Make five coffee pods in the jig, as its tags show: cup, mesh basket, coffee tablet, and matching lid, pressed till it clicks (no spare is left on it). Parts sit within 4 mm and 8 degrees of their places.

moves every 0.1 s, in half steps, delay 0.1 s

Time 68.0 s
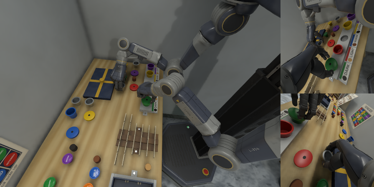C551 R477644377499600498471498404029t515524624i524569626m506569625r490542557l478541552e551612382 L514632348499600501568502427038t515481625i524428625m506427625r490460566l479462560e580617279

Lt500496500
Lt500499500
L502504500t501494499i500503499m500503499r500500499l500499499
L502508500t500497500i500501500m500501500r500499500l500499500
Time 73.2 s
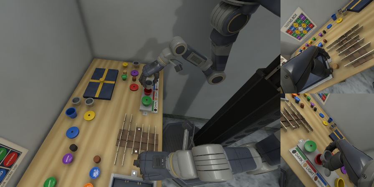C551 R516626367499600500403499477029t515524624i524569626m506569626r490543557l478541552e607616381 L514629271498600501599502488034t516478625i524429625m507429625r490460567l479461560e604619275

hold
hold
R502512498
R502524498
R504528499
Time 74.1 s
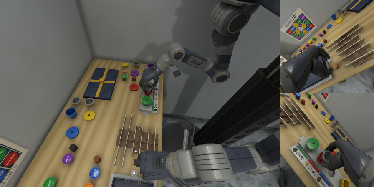C551 R516634367499600500403499477029t515524624i524569626m506569626r490543557l478541552e612614382 L514629271498600501599502488034t516478625i524429625m507429625r490460567l479461560e604619275

Rt500499500i500501500m500501500
Rt500498500i500502500m500502500
Rt500497500i500503500m500504500
Rt500496500i500504500m500505500
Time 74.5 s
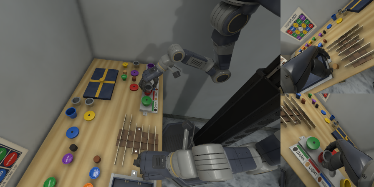C551 R516635367499600500403499477033t515523625i524570626m506571626r490543557l478541552e613614382 L514629271498600501599502488034t516478625i524429625m507429625r490460567l479461560e604619275

Rt500492500i500509500m500509500r500500503l500499503
Rr500500504
Rm500504499r500499504
Rr499500503l500500502
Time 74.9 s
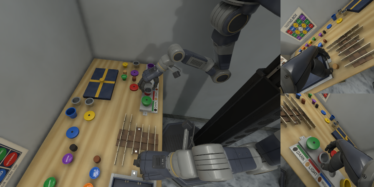C551 R516635367499600500403499477049t515515625i524579626m506580626r490542560l478540555e613614382 L514629271498600501599502488034t516478625i524429625m507429625r490460567l479461560e604619275

Rr500498504
Rl500500502
Rr500499503
Rl501500502
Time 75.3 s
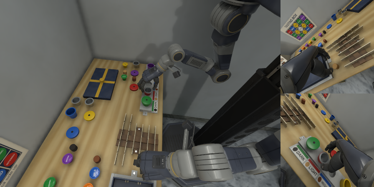C551 R516635367499600500403499477050t515514625i524580626m506580625r490541566l478540558e613614382 L514629271498600501599502488034t516478625i524429625m507429625r490460567l479461560e604619275

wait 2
R498474500500502502500t500498500i500502500m500502500l500500501
R486452496
R453454486500504500500
R420468480500506498500l500499501
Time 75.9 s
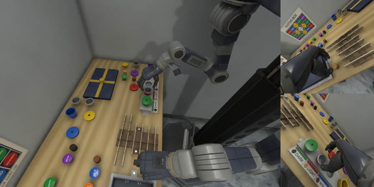C551 R515630366498600500403498478053t515513625i524581626m506581625r490541566l479540559e608616381 L514629271498600501599502488034t516478625i524429625m507429625r490460567l479461560e604619275

R400482475500506500500
R397494473500506500500
R399498473500506500500
R398498475500506502500
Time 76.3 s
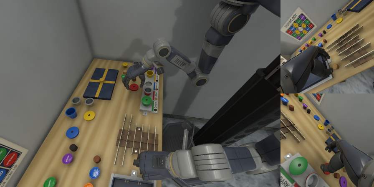C551 R494625361499600500402499482054t515512625i524581626m506582625r490541566l478539560e582620377 L513629271498600501599502488034t516478625i524429625m507429625r490460567l479461560e604619275

R396498475500508502500
R395498472500508502500
R395500472500506502500
R397502473500506502500
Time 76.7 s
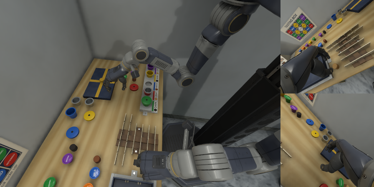C551 R471625355499600500401499488054t515512625i524582626m506582625r490541566l478539560e560616373 L514629271498600501599502488034t516478625i524429625m507429625r490460567l479461560e604619275

R397504473500506502500
R398508475500506502500
R410516478499506504500
R428522481499506504500
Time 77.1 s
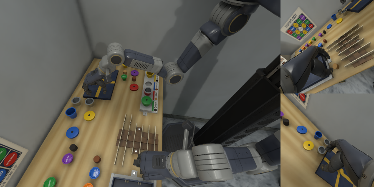C551 R447626349499600500400499492054t515512625i524582626m506582625r490541566l478539560e543606369 L514629271498600501599502488034t516478625i524429625m507429625r490460567l479461560e604619275

R461516489
R490506497
hold
hold
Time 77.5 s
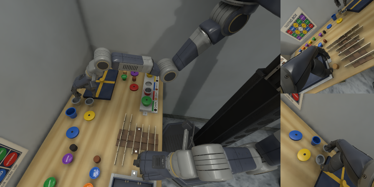C551 R437629346498600500400498495054t515512625i524582626m506582625r490541566l478539560e536601367 L514629271498600501599502488034t516478625i524429625m507429625r490460567l479461560e605619275

hold
hold
R502518502 L502516500
R502538502 L502534500
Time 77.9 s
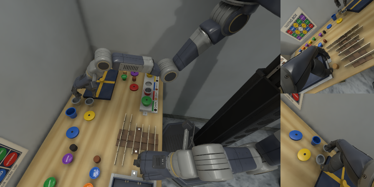C551 R437629346498600500400498495054t515512625i524582626m506582625r490541566l478539560e537602367 L514629271498600501599502488034t516478625i524429625m507429625r490460567l479461560e604619275

R502552502 L502546502
R502556500t500504500i500496500m500496500 L502550502t499495500i500504500m500504500
R502548500t500505500i500495500m500495500 L502542500i500505500m500505500
R502530500t500501500i500499500m500499500 L502528500t500498500i500501500m499500500
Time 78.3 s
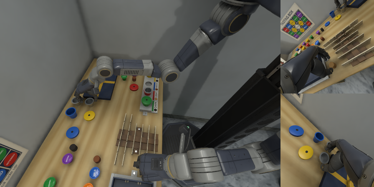C551 R437640346498600500400498495053t515513625i524581626m506581625r490541566l478539560e539603367 L514639271498600501599502488032t515477625i524430625m507429625r490460567l479461560e610619276

R502514500t500505499i500498499m500498499r500500499l501500499 L504514501t500494499i500503500m500502500r500500498l500500499
Rt500501500m500499500r500499500l501500500 Lt500499500i500501500m500500501r500500499l500501500
Rt500503500i500496500m500498500l500500499 L502498500t500495499i500503500m500503500r500500499l500500499
Rt500502500m500498500r500500501l500500501 Lt500498500i500503500m500503500r500500501l501500500
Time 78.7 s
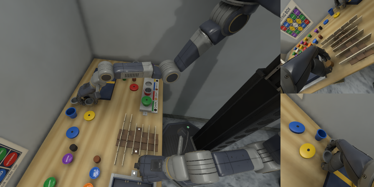C551 R437644346498600500400498495044t515518624i524577625m506577625r490540565l479539559e539604368 L514643271498600501599502488023t515471624i524434625m506432625r490460565l478461559e612618276

Rt500510500i500490500m500490500 Lt500496500i500505500m500506500
Rt500511500i500488500m500489500 Lt500501500i500501500
Rt500511500i500492500m500489500 Lt500499500i500501500m500501500
Rt500500499i499499500m500501500l500500499 Lt501494498i499502499m500501498r500500499l500500499
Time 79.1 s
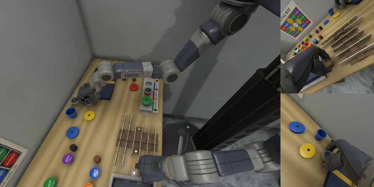C551 R437644346498600500400498495030t515524625i524569626m506570625r490540566l479539560e539604368 L514643271498600501599502488020t515471625i524436626m506436626r490460566l479461559e612618276

Rt500506498i499498499m500500499r500500498 Lt501490498i499504499m500502498r500500497l500500497
Rt501508498i499497499m500499499r500500497l501500497
Ri500495499m500496499r500500497 Lt500493498i500505499m500504499r500500497
Rr500500497l501501497 Lr500500497l501500498
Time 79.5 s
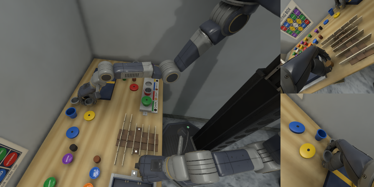C551 R437644346498600500400498495030t515525624i524569626m506570625r490540564l479539558e539604368 L514643271498600501599502488019t515470624i524436626m506435625r490460563l479461557e612618276

Rr500500497l501500497 Ll501499498
Rr500500497 Li499504499r500500497l500499498
R502494500i499496499r500500497l500500498 L502494500
R502474500 L502474500r500499498l500500498
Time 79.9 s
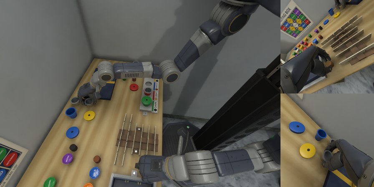C551 R437644346498600500400498495029t515524624i524568626m506569625r490540561l479539555e539604368 L514643271498600501599502488018t515470624i524437625m507436625r490460561l479460555e612618276

R502450502 L500450502
R505422505500498500500r500501498l500501499 L501424510498504500500
R515408512500496500500 L503412527498510500500m500503499r500499499l500499499
R538428535498490500500 L504434559500518500500
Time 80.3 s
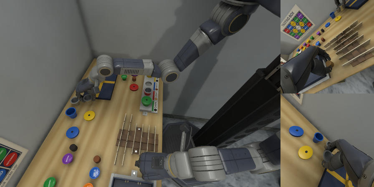C551 R438634347498600500400498494029t515524624i524568626m506569625r490540559l479540554e538603367 L514632272498600500599502487018t515470624i524437626m507436625r490459559l479460553e607619275

R561460558500486498500r499501499l500501499 L504468591500524500500
R575482572500484498500 L504488607500528500500
R579494575500484500500 L506496612500528500500
R581502575500484500500 L504500609500528500500t501492498r499499499
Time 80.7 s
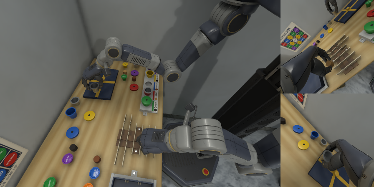C551 R449623357498600500401498485029t515524624i524568626m506569625r490541558l478541552e544608372 L514623289498600500595502470018t515470624i524437626m507436625r490458558l478459552e600620274

R581502575500484498500 L504500607502528500500
R579502575500484498500 L504500607502528500500
R579502575500484498500 L504500607502528500500
R581502575500484498500 L504500607500528500500
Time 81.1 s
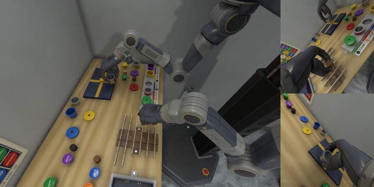C551 R466623374498600500404497473029t515524624i524568626m506569625r490542557l478541552e556614378 L515623314498600500587502450018t515470624i524437626m507436625r490458557l478459552e593619274

R581500575500482498500 L506500608500528500500
R579500573500482498500 L506498608502528500500
R577500573500484500500 L504498607502528500500
R570502566498486500500 L505502605502528500500
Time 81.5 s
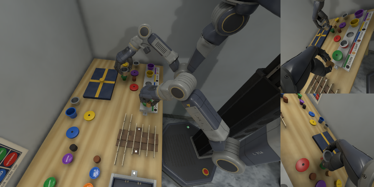C551 R486623392498600500409498459029t515524624i524568626m506569625r490542557l478541552e566617381 L515623341499600500572501431018t515470624i524437626m507436625r490458557l478459552e578616280

R560502554498488498500 L505504603502526500500
R534500531 L504506593502524500500
R511498507 L504508577502520500500
L503506543502512500500
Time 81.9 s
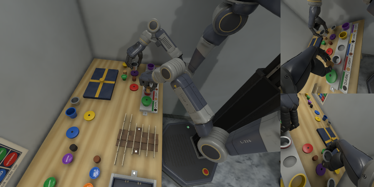C551 R495623402498600498412498453029t515524624i524568626m506569625r490542557l478541552e568618383 L516625361499600500559501419018t515470624i524437626m507436625r490458557l478459552e570613285

hold
R502498498
hold
hold
